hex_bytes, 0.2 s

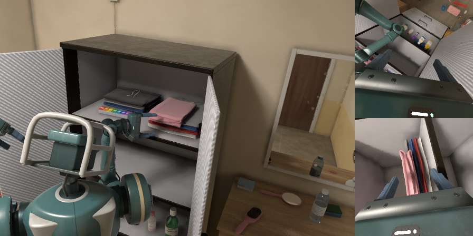R -67 560 1146, 87 11 48, -5 99 -12, 85. L -588 586 942, 53 78 34, -84 44 31, 110. Camera 1799, 3 41 91, 100 -8 0

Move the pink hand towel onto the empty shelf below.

7B37E18EF800800800395800800800800800800000
